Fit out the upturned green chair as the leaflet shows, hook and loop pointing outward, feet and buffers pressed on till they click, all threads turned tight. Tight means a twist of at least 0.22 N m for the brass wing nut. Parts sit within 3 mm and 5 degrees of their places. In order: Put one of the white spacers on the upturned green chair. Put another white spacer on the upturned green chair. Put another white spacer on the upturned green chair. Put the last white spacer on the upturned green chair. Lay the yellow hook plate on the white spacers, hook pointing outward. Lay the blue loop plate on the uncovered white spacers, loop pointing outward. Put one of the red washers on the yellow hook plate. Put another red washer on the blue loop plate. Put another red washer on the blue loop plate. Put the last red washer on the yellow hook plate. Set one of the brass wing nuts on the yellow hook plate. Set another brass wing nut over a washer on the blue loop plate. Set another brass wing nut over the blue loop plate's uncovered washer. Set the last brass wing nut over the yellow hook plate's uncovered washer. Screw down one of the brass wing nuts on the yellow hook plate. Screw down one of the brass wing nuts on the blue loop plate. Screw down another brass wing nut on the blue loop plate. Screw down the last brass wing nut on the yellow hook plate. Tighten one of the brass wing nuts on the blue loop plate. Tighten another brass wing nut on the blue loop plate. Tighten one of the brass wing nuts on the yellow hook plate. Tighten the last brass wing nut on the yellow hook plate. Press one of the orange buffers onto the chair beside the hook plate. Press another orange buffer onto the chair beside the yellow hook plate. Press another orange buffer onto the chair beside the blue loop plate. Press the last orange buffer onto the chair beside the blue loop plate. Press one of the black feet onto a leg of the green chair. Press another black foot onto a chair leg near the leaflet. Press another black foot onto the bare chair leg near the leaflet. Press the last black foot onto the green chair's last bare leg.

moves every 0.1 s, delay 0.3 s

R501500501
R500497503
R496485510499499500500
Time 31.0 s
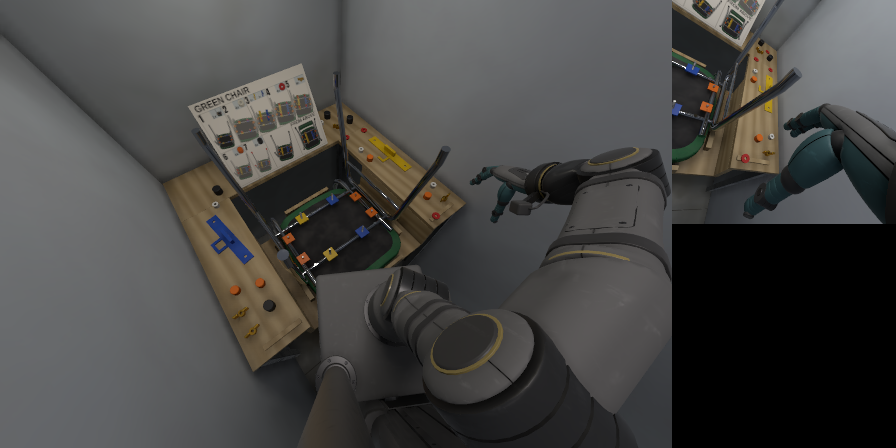C561 R585601323500600500489500599081t513490603i518589604m503590605e533548246 E494562

R487466522497498499500
R472444535496497499500
R453427543495496499500e498494516
R436421544495495499500e497494518
R427426538495495500500e496495517
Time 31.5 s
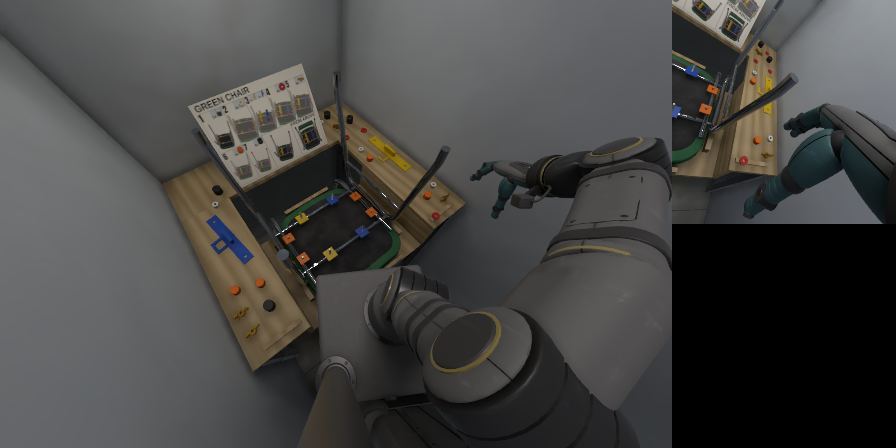C561 R584597326500600499489501599081t513490603i518589604m503590605e533547247 E494562

R432441528e497497514
R451461517498497501500e498498508
R473480509
hold
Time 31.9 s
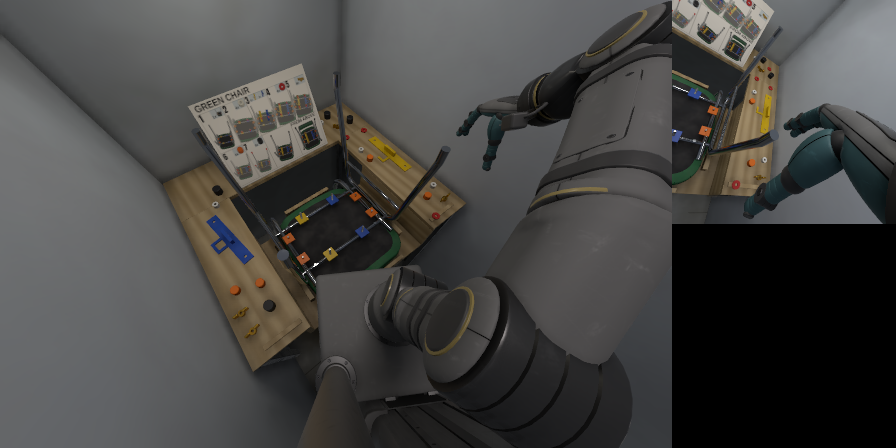C561 R567574338503600493484507599081t513490603i518589604m503590605e533545253 E494562

hold
hold
hold
hold
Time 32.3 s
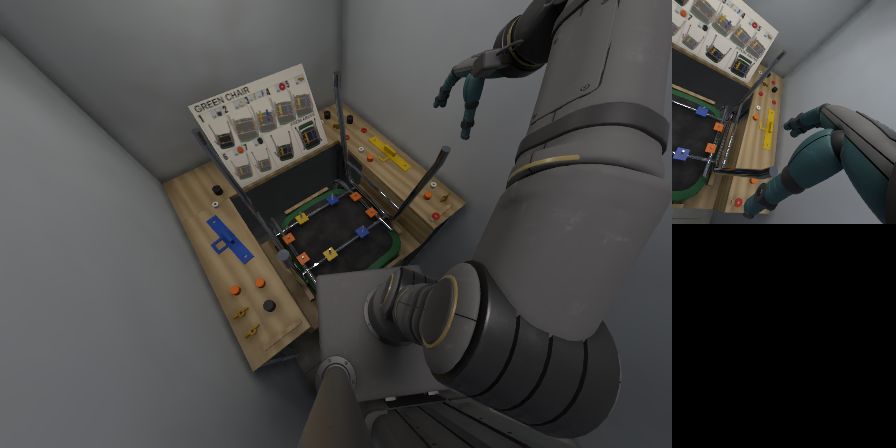C561 R555564342502600492482509598081t513490603i518589604m503590605e533545255 E494562

R501500501
hold
R502500502
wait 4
B500499502
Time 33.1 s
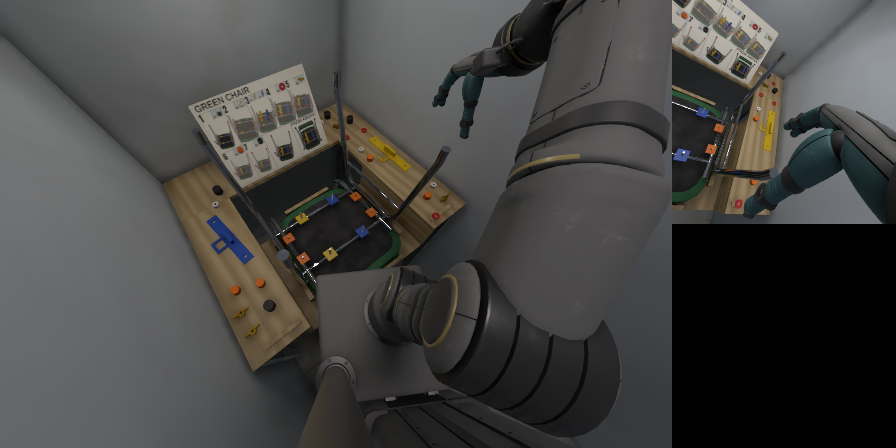C561 R554564342502600492482508598081t513490603i518589604m503590605e533545255 E494562

B500495510
B500488523
B501479538
B501472551
B502467562
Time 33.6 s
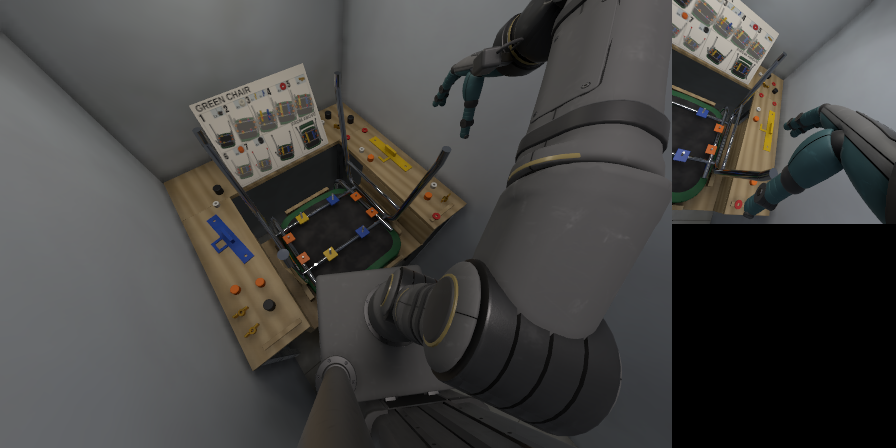C561 R554564342502600492481508598081t513490603i518589604m503590605e534545255 E494562

B502463569
B502460574
B502460575
B503461573
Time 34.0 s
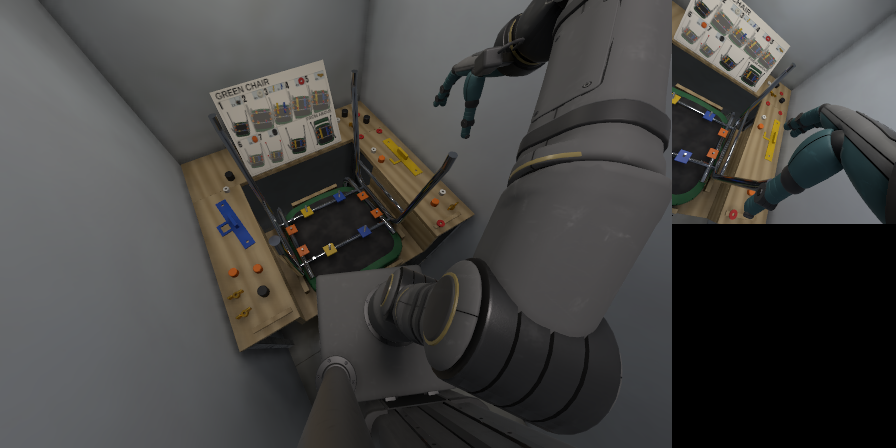C562 R552565340502600492478508597081t513490603i518589604m503590605e533545252 E494562

B503464568
B502469560
B501475548
B501482534
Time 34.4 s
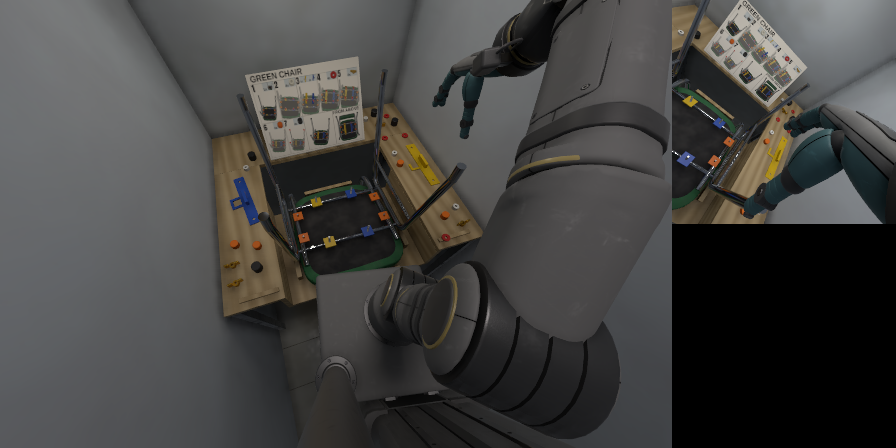C562 R550565338502600492479508597081t513490603i518589604m503590605e530546251 E494562

B500489520
hold
hold
hold
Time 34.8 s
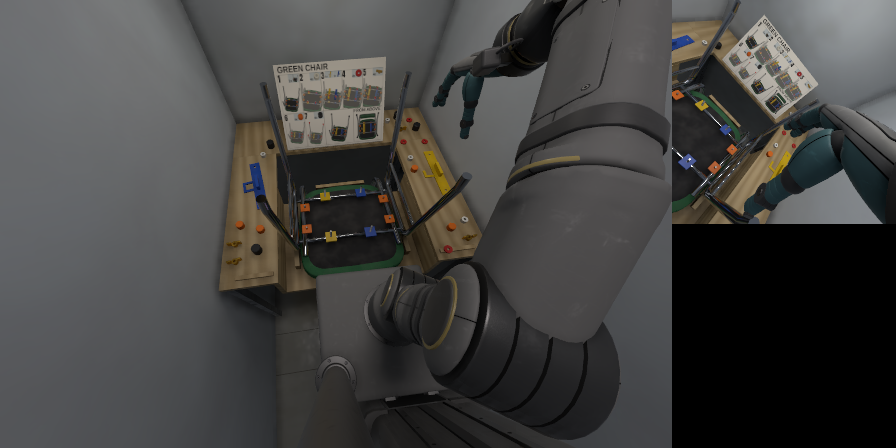C561 R550564341502600492480508598081t513490603i518589604m503590605e529545253 E494562

hold
hold
E504500
E516501
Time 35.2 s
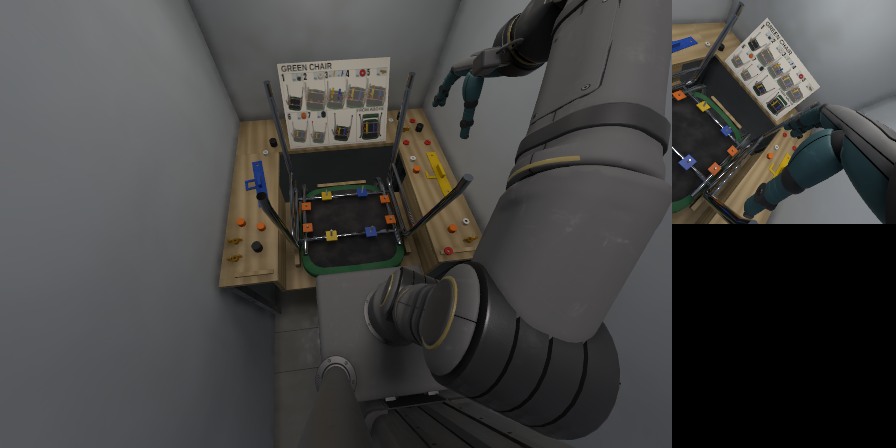C561 R551563340502600492481508598081t513490603i518589604m503590605e530544252 E494562

E527502
E526502
hold
hold
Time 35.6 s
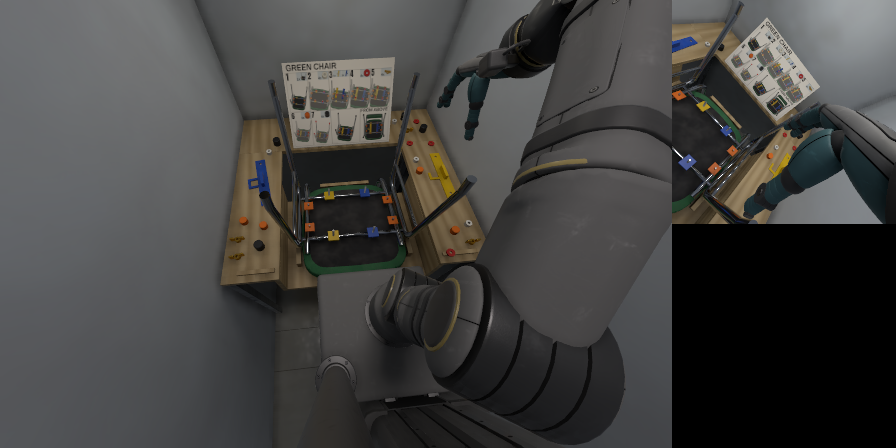C562 R553563339502600492483508598081t513490603i518589604m503590605e530544251 E496562

hold
hold
hold
hold
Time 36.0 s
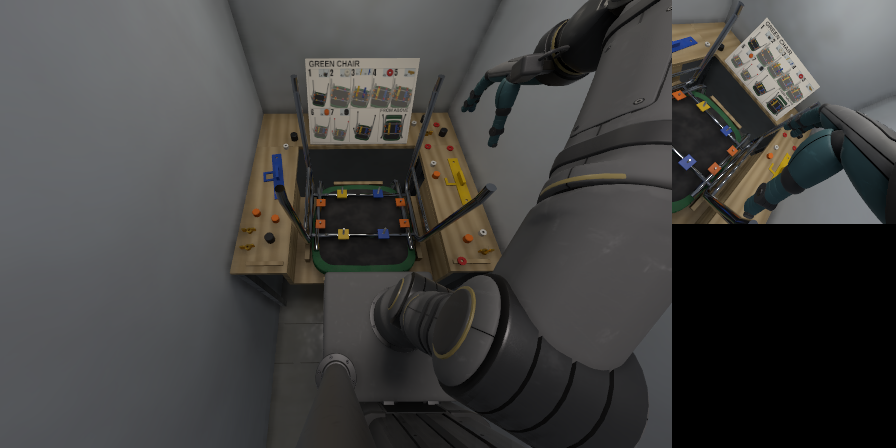C562 R561563333501600492491508599081t513490603i518589604m503590605e531544248 E500562

hold
hold
Ri501500500
Rm501500500
Ri502500500m502500500
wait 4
R508506501500500499500
R517514501501500497500
R529525501501500496500
R538534501501500495500t500502501i500495501m500497500
R545542501501500496500t500508501i500489501m500492500
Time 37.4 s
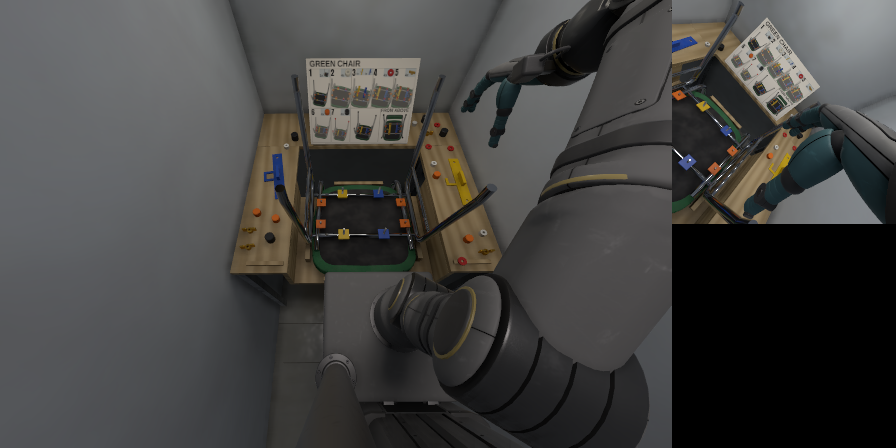C562 R562563333501600492492508599081t513490603i520589604m505590605e531544248 E500562

R548547501501500496500t500512501i500486501m500488500
R548551501501500496500t500512501i500488500m500488500
R547554500501500496500i500489500m500488500
R544557499501500496500t500506499i500489500m500488500
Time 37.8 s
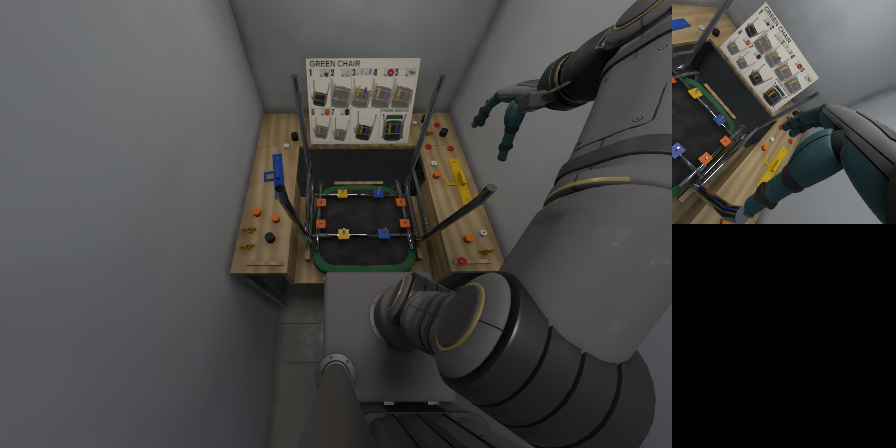C562 R572572333506600493492508599081t513491604i520584605m505587605e532543249 E500562

R542559498502500496500t500503498i500491500m500488500
R539560497t500506499i500495500m500495500
R536561497502500497500t500510500i500497500m500495500
R535562498502500497500t500505500i500496499m500497499
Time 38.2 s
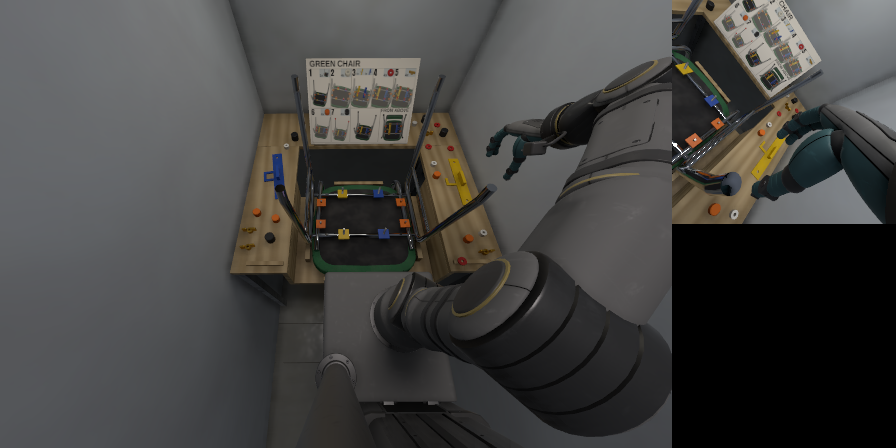C562 R587589333509599494492507599053t513504605i520569606m505572605e535542253 E500562

R534563499502500496500t501519497i499489498m500489497
R534563499502500496500t500502500i501500500m500499500
R534562500502500495500t500509499i500498500m500496500
R535562500501501495500t499496501i501506501m500504502
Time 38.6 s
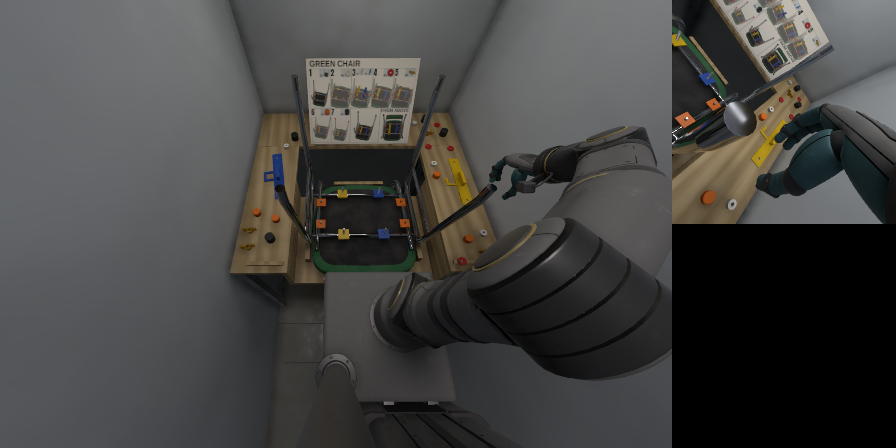C562 R599608333512599497492504600039t513512605i520563605m505564605e541541260 E500562

R535561501501501495500
R535562501501501495500
R533562502501501495500t500498500i500501500
R530560502501501496500
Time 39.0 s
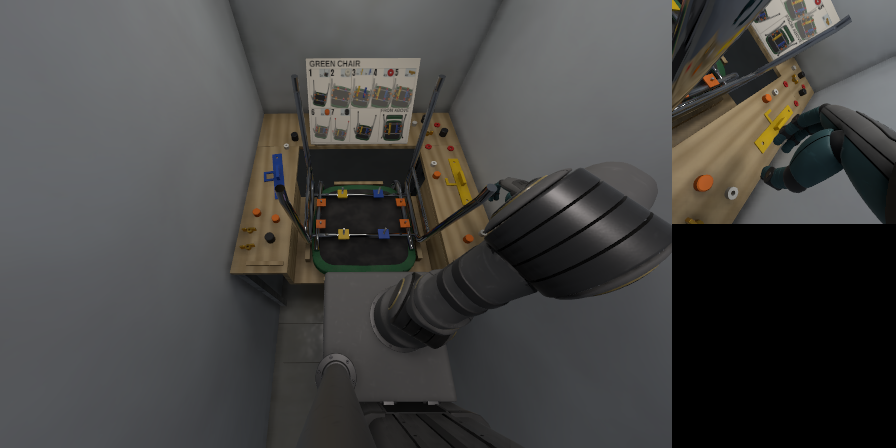C562 R610628333516599499492503600027t513520604i520559605m505560605e549542272 E500562

R526556502501501496500
R519547501
R512537501501500497500
R506523501
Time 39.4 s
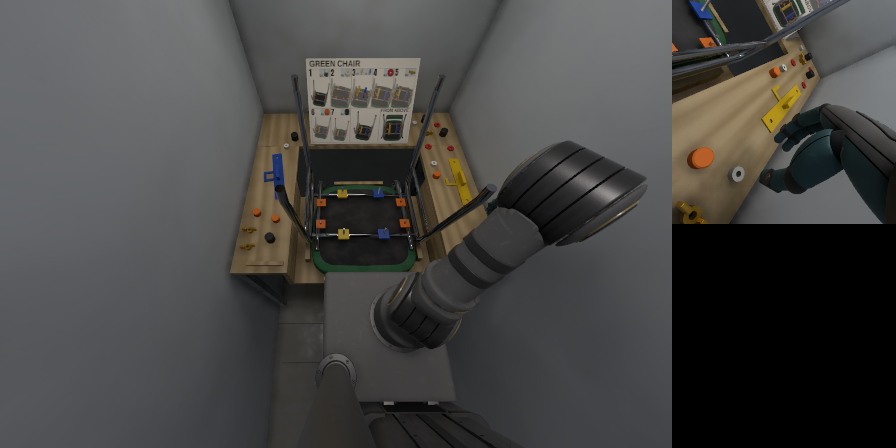C562 R620647333520598499493502600033t512516604i520562605m505562606e561549286 E500562

hold
hold
hold
hold
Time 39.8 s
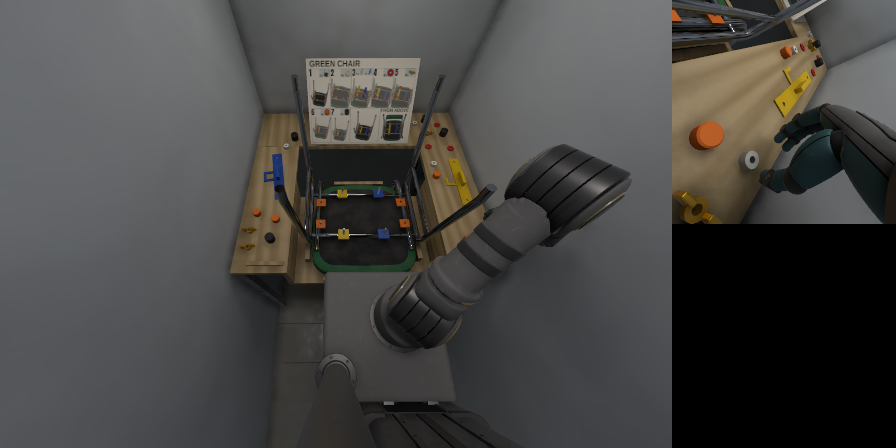C562 R625660333523597500494502600034t512516604i520562605m505562606e569556292 E500562

hold
hold
R499499500
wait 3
R499507502
R499515502
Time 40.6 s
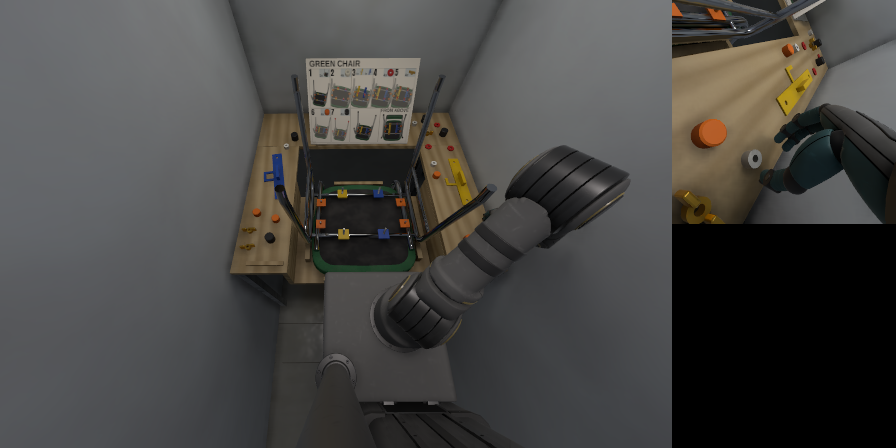C562 R626661333524597500493501600034t512516604i520562605m505562606e570556292 E500562

R499522502
R500523501
R500520501
R500516501t500503500i500497500m500496500
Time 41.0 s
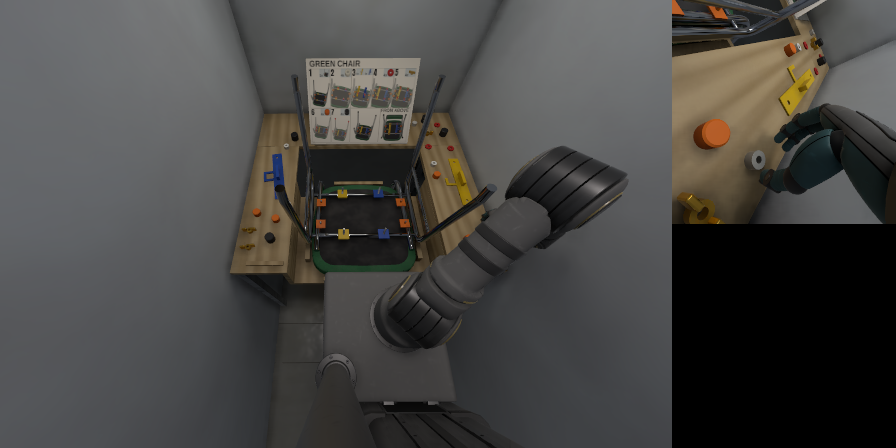C562 R625664334523597500493501600034t512516604i520562605m505562606e571557293 E500562

R500511501t500505500i500495500m500494500
Rt500505500i500495500
R500503500t500504500i500495500m500494500
R500502500500501500500t500504500i500495500m500494500
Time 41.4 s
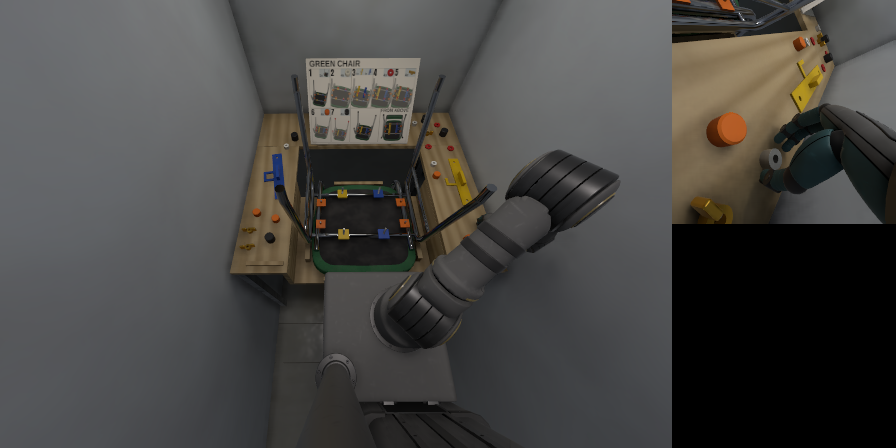C562 R625670334523597500493501600031t513517604i520561605m505561606e574560295 E500562

Rt500504500i500495500m500494500
R500502499t500504500i500494500m500494500
Rt500499500i500493500m500499499
Ri500493500
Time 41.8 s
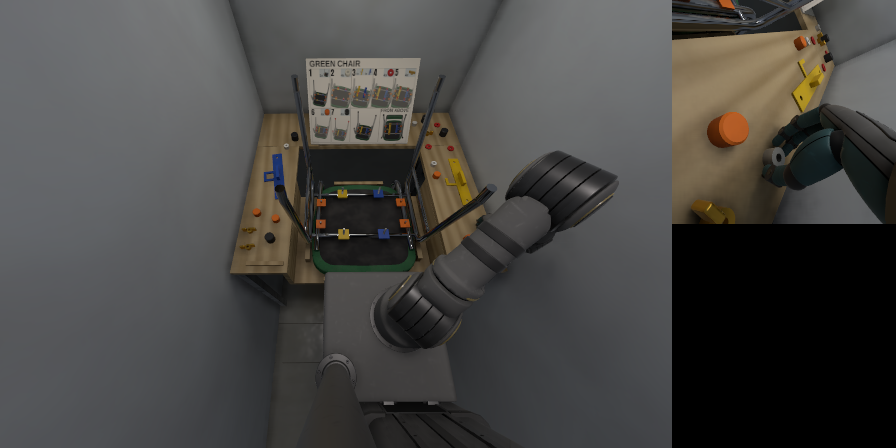C562 R625671334523597501494501600020t513522604i520557606m505554606e575561296 E500562

Ri500492499
Ri500492499
Rt500503500i499496499
Rt501509498i499496498m500497499
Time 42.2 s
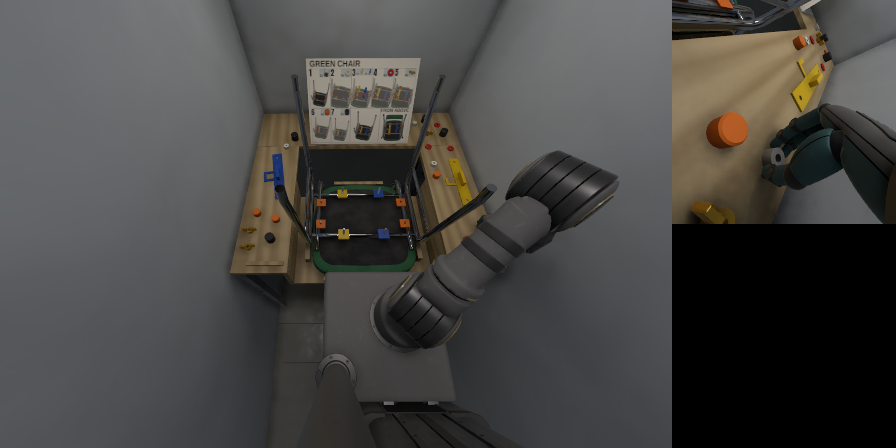C562 R625671334523597501494500600018t513521605i521552606m505552605e575561296 E500562

R500501500t501515496i498494497m500495498
R499492502499500501500t502516496i498492497m500494498
R496481507499501501500t502514496
R492468515499503502500t502511497
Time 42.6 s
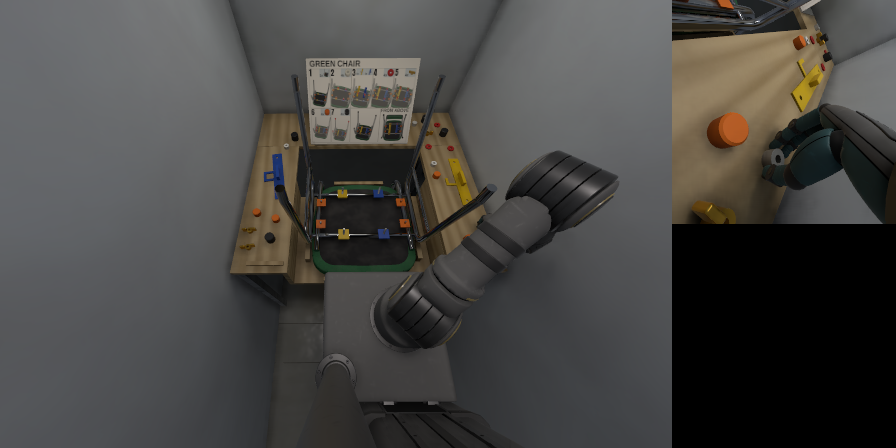C562 R625671334523597501494501600016t512522605i521550606m505551605e575561296 E500562

R487460523498505502500t502509498i499493498m500496498
R484459529497506503500
R482461532497507503500
R481465532497507503500
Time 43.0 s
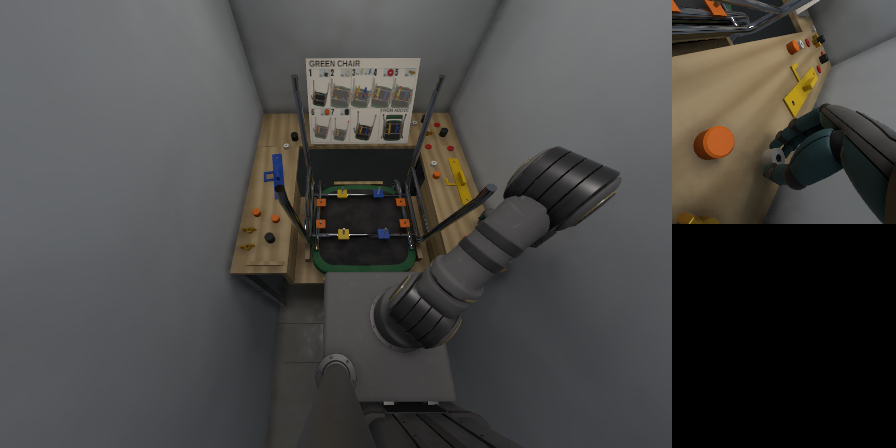C562 R624665337522598499496502600015t512523604i520550606m506551605e572558295 E500562

R481469531497508503500
R480472530497508503500
R480474529497508503500
R480476529497508502500
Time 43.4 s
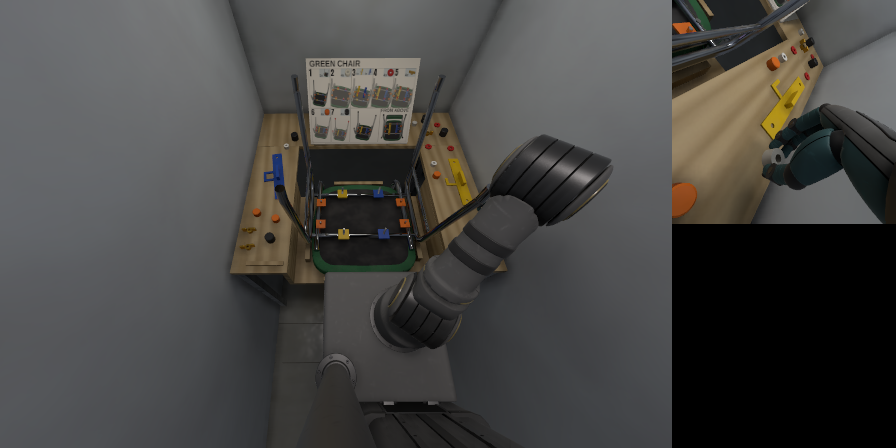C562 R618653346519598495503505600015t513523604i521550606m506551604e563553293 E500562

R479478528497508502500
R477480527497509502500
R475481526496510502500
R473483524496511501500
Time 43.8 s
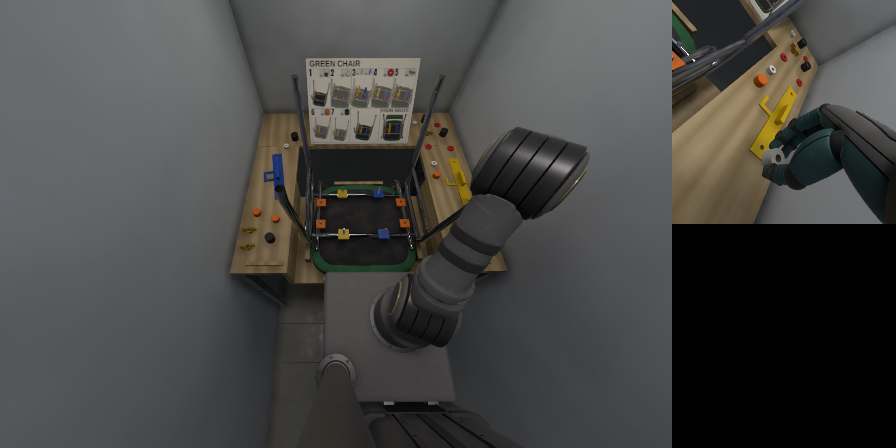C562 R612645355515598490511509599015t513523604i521550606m506551604e555551294 E500562

R471486522495512500500
R468491519495513499500
R465496514495514498500
R460503507495515497500
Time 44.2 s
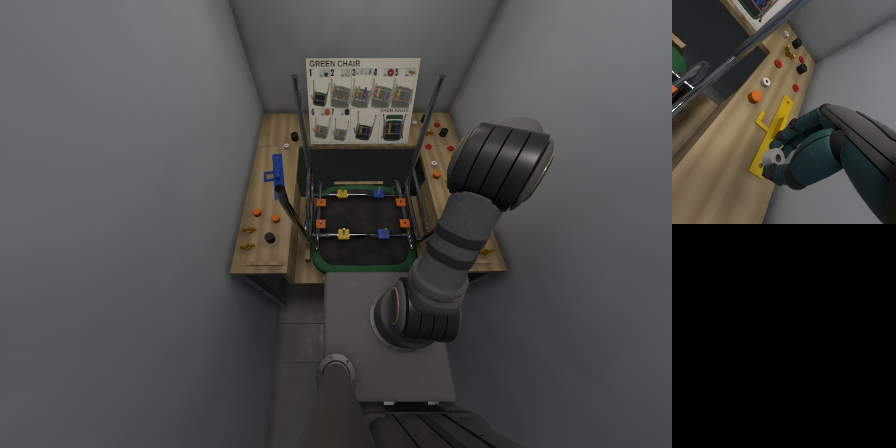C562 R604639362512598484521513597015t513523604i521550606m506551604e548550297 E500562

R456510499495516495500
R451519490496518494500
R448526482497518493500
R446531475499518492500
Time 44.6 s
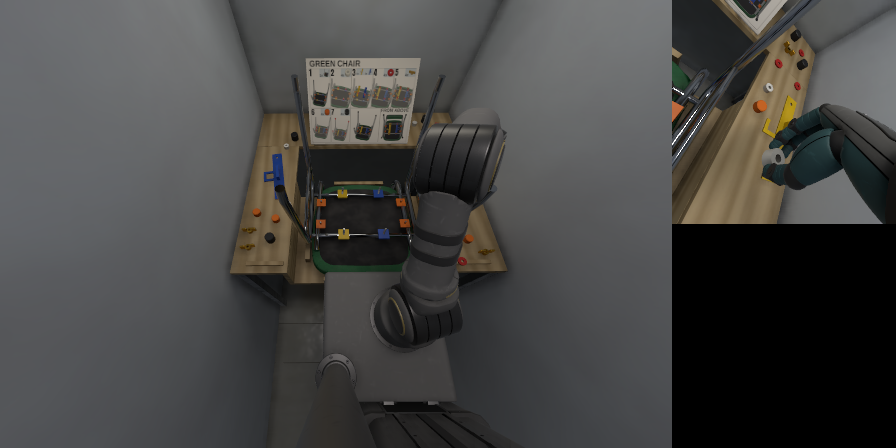C562 R593638366511597477536518592015t513523604i521550606m506551604e537551299 E500562

R445534470500518493500
R445535468502517493500
R445535467503516495500e434532477
R445535467505515496500e438535471
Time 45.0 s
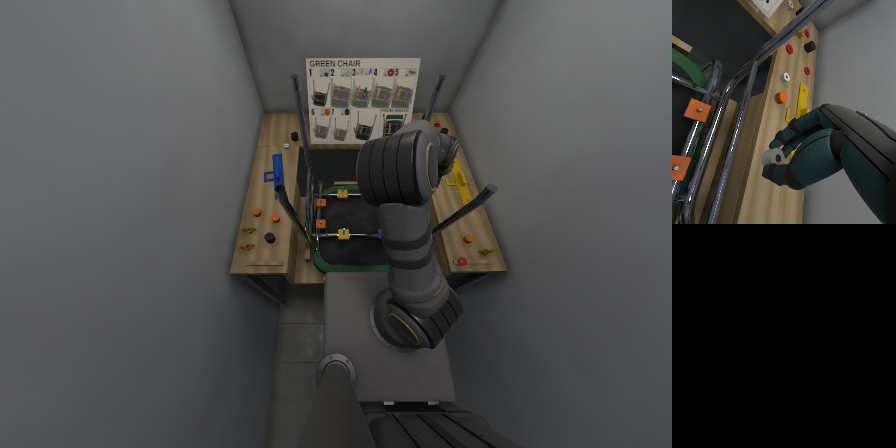C562 R576646360513595471554517582015t513523604i521550606m506551604e520555299 E500562

R447536467506515497500e444536467
R451537469506514498500
R457538473506513499500
R469535480504511500500
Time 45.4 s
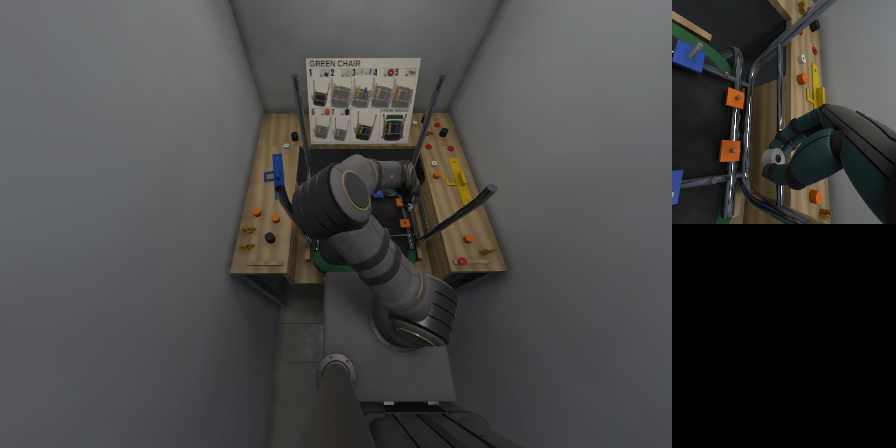C562 R559658350514595472569511572015t513523604i521550606m506551604e499564293 E500562

R480530486502508500500
R490520493501505500500
R496511497
hold
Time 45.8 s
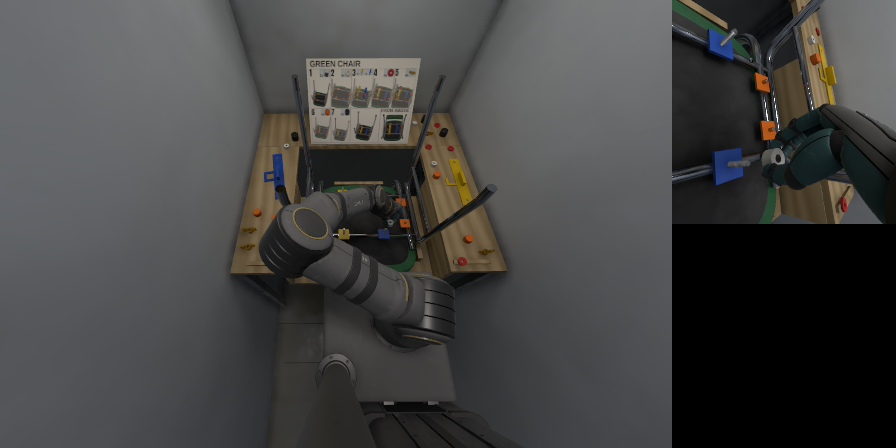C562 R546669342512596476578505562015t513523604i521550606m506551604e486575283 E500562

R500501500
hold
hold
R502500503501500501500
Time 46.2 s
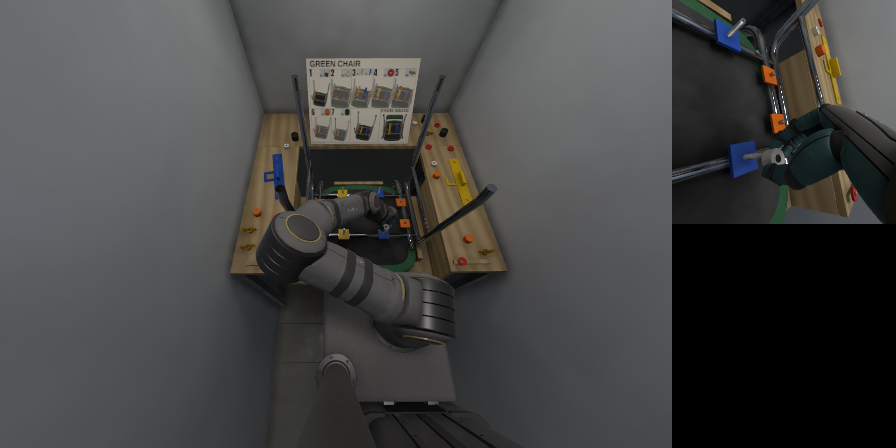C562 R544673340512597477580505560015t513523604i521550606m506551604e483579282 E500562

R503501504502500501500
R503501504
R502502503t502511497i499495498
R502502502
R501503501
R501504500
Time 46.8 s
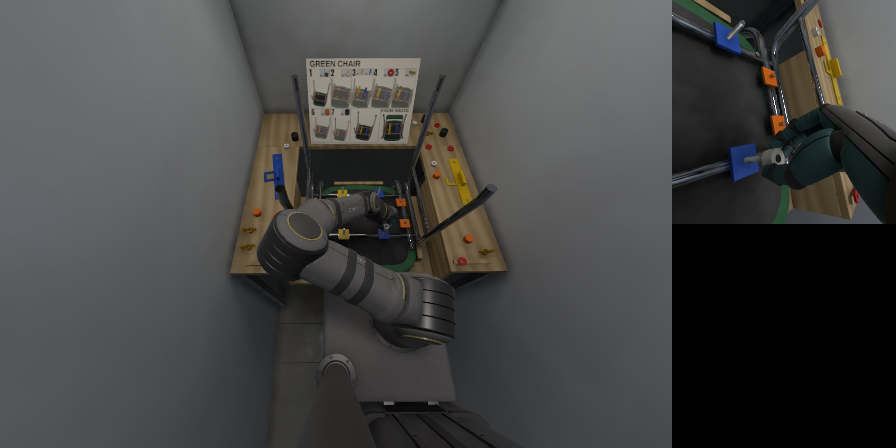C562 R544674341511597478580505560015t513523604i521550606m506551604e484578283 E500562

R501505500
R501505500
R501506500
hold
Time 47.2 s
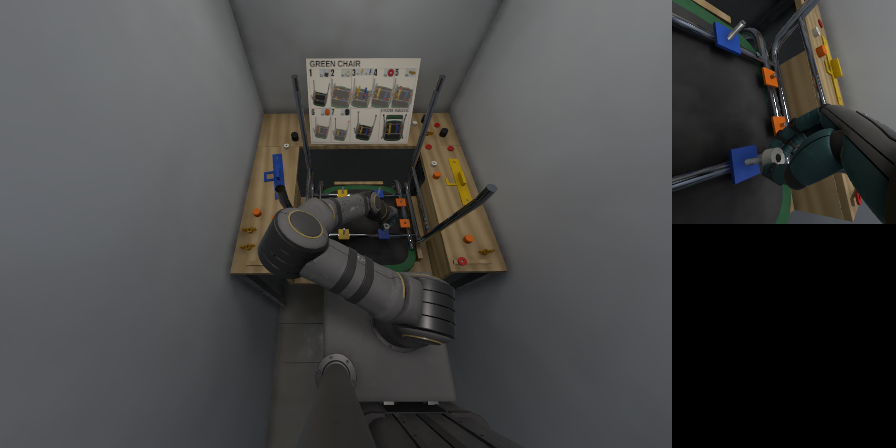C562 R545675342511597478580505560015t513523604i521551606m506551605e484579284 E500562

hold
hold
hold
hold
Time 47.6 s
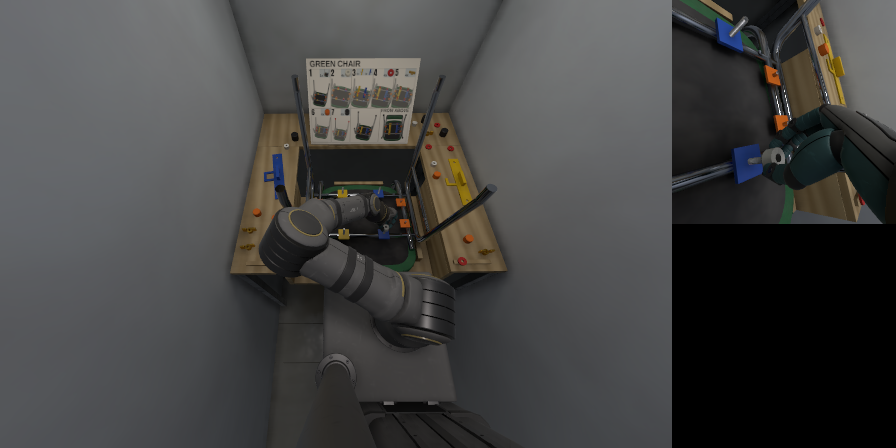C562 R545676342511597478580505560015t513523604i521550606m506551604e484580285 E500562

hold
hold
R501500500
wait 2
R501507500
R501515500
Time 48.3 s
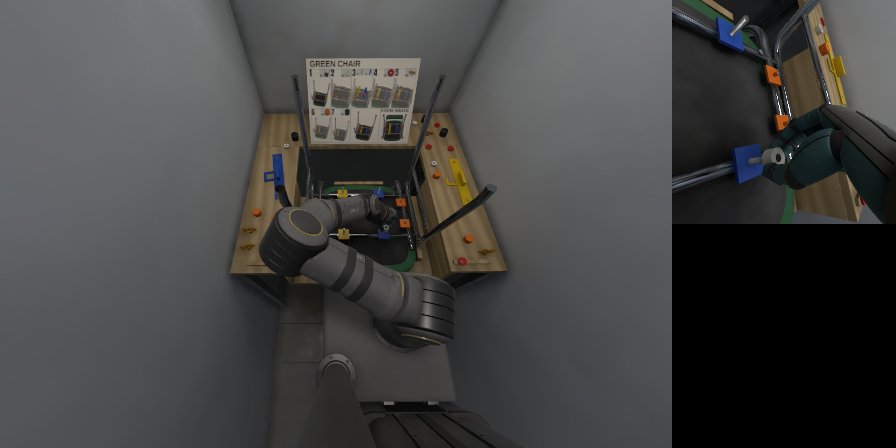C562 R545677342511597478580505560015t513523604i521551606m506551604e484580285 E500562

R501521500
R500522499
R500518499
R500512499t501508498i499495499m499497499
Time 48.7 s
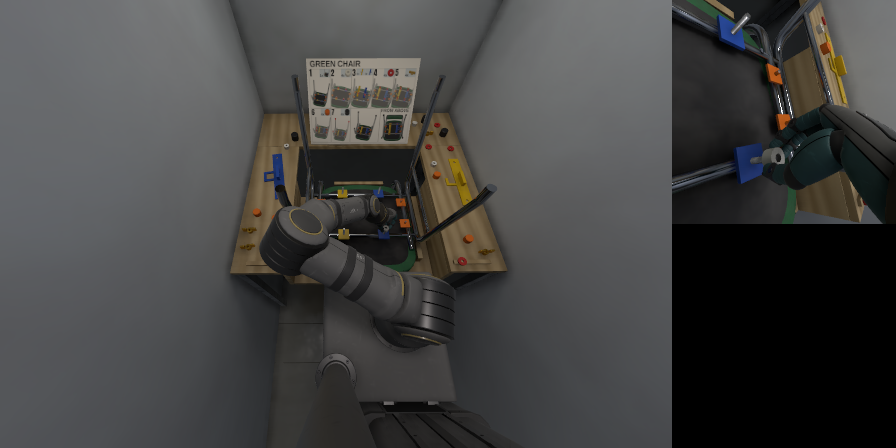C562 R545678341511597478580504560015t513523604i521551606m506551604e484581286 E500562

R501507500t500503500i500498500m500499500
Rt500499500i500501500m500501500
Rt500499500i500502500
Rt500499500i500503500m500502500
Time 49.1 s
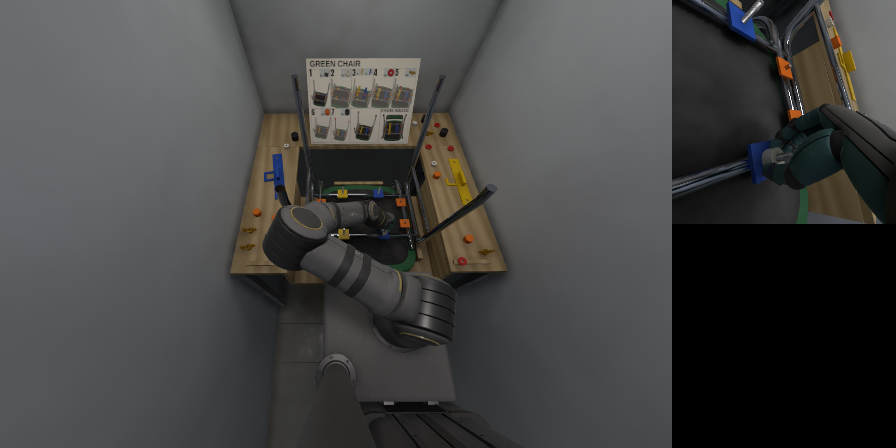C562 R545684341511597478580505560015t513523604i521551606m506551604e483584289 E500562

Rt500498500i500504500m500503500
Rt501495500i500510500m500507500
Rt500493500i501515500m500509501
Rt500496500i500516500
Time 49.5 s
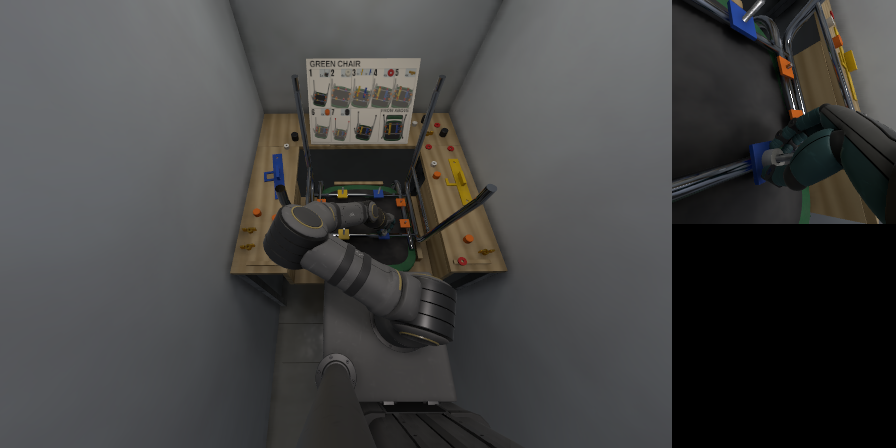C562 R545685341511597479580504560018t513521605i521551605m506552605e483584289 E500562

Rt500499500i499514500
Ri499504500m500502500
Ri499497500
Ri500494501
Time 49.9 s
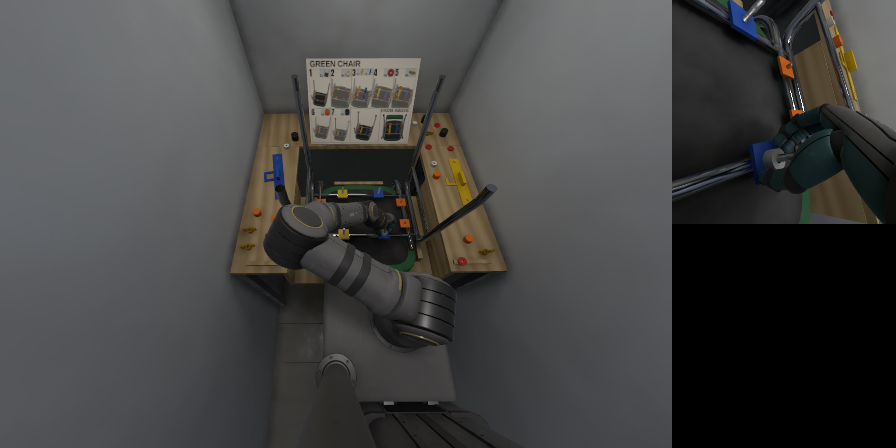C562 R545685341511597479580504560034t513515605i521563605m506561605e483584289 E500562

Ri500496500
hold
Ri500498500
Ri500498500
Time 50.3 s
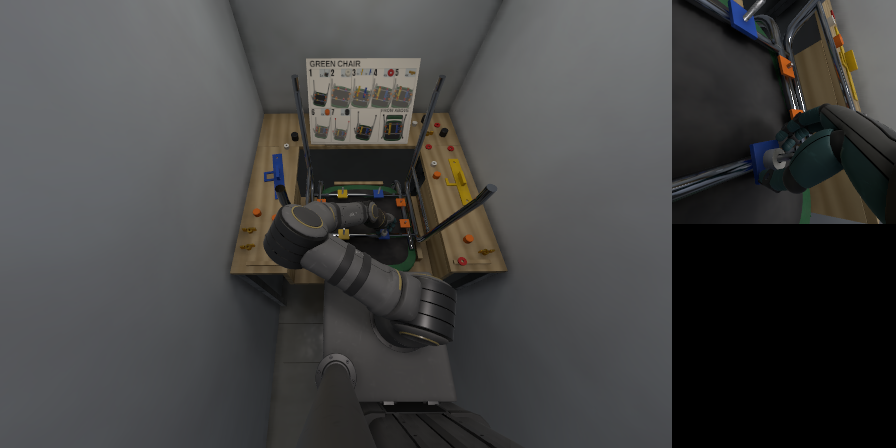C562 R545685341511597478580505560035t513516605i520565605m506563605e483584290 E500562

hold
Ri500498500
R501498501
R502489503501500501500
R506478508502499501500
R512466519505497502500i500501500
R520459531508495504500i500501500
R527459542511493505500
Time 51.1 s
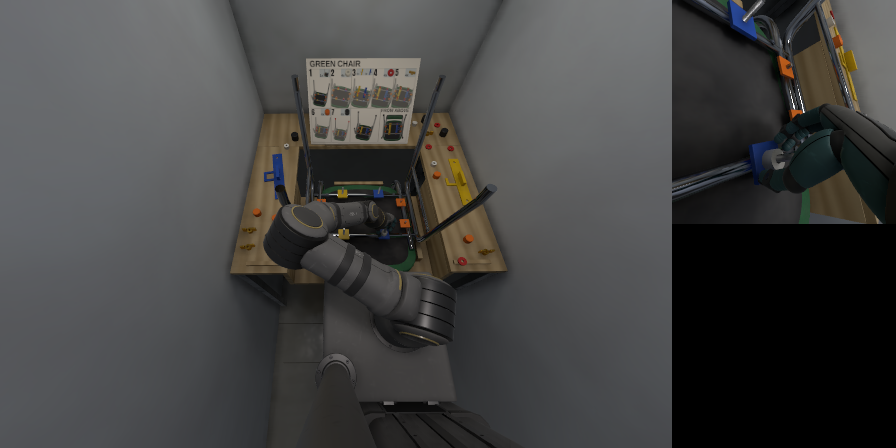C562 R545684341511597479580505560034t513516605i520562605m506563605e484584289 E500562

R533463550512492506500
R537468556513492505500
R541473559513492505500
R543476560512493505500
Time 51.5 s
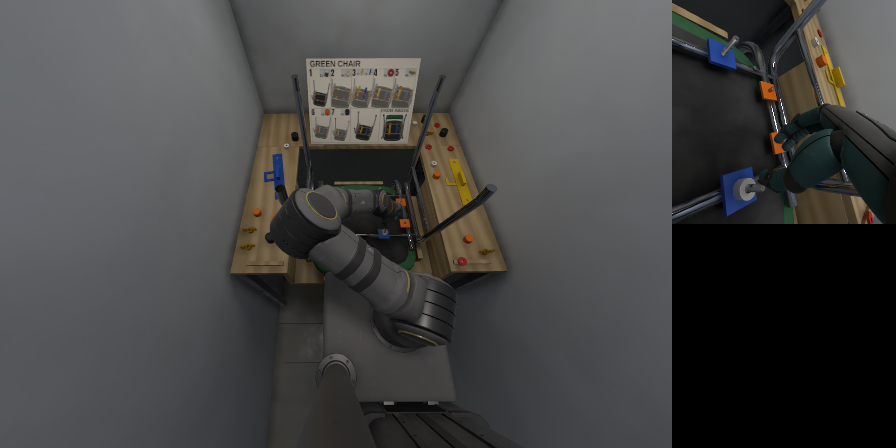C562 R549673349508599486577503564034t513516605i520562605m506563605e490574292 E500562

R545479559510493505500
R548482558508494504500
R550485557506494504500
R553487555505494505500
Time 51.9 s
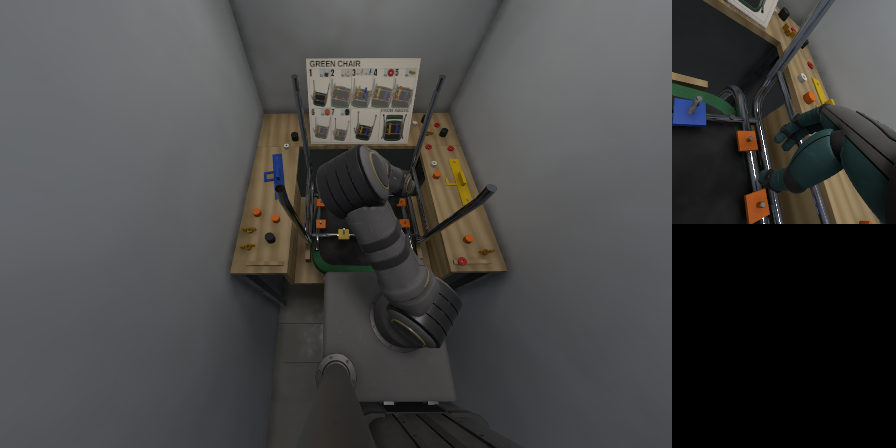C562 R561665368502600499571499570034t513516605i520563605m506563605e509563303 E500562

R555489554504494506500
R556490553504494507500
R556493551504494507500
R552499547504494507500
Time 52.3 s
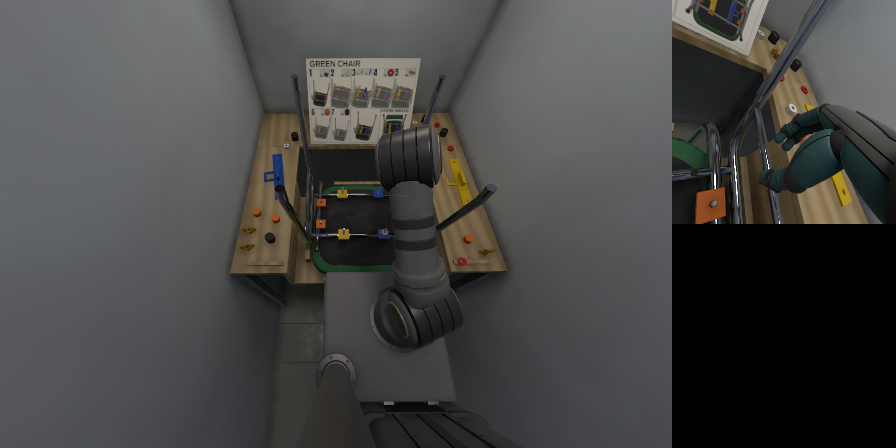C562 R575660386498600506566497575034t513516605i520563605m506563605e530562311 E500562

R546505540504494507500
R534512530503495506500
R522517520503497505500
R511515511
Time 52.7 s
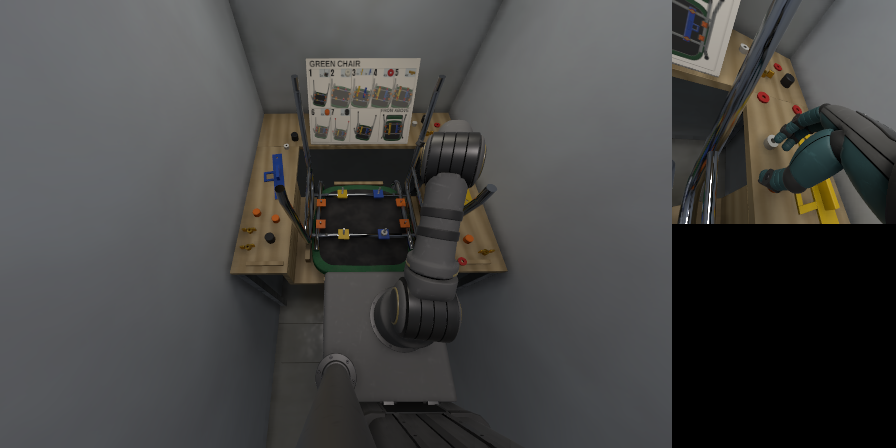C562 R592657402491599509561499579034t513516605i520563605m506563605e550570317 E500562

hold
hold
hold
hold
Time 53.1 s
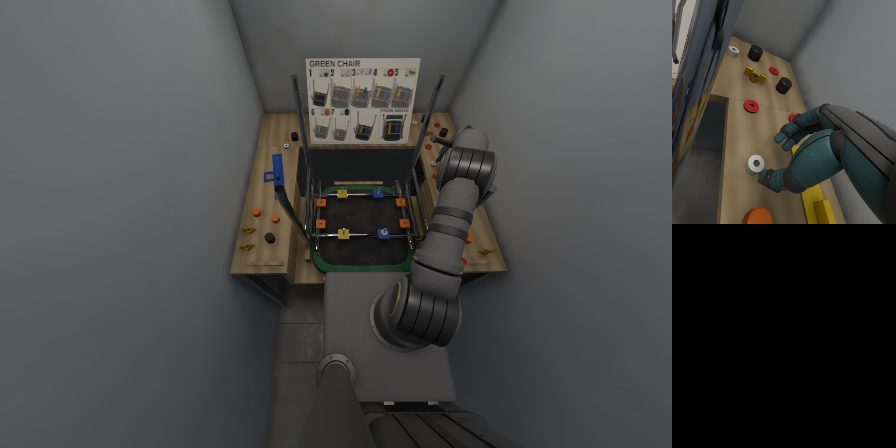C562 R601661410485598511558500581034t513516605i520563605m506563605e561581320 E500562

hold
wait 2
R499500500
hold
R499500500500499500500
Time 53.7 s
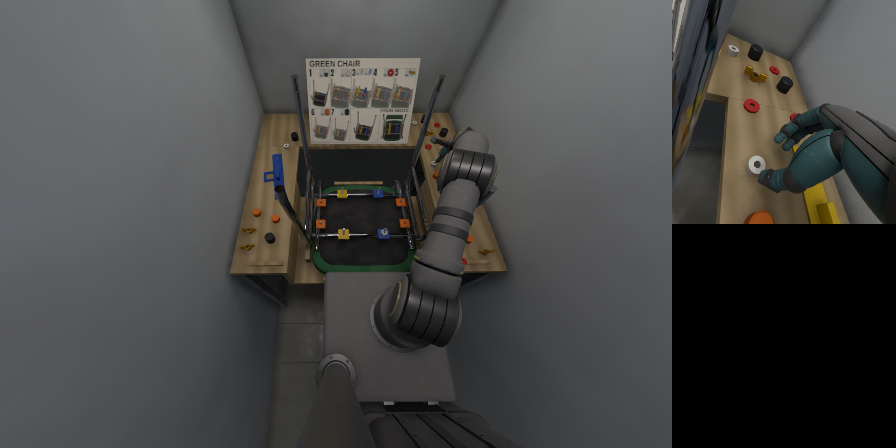C562 R601662411484598512558499581034t513516605i520563605m506563605e561582321 E500562

hold
hold
hold
hold
R499507501
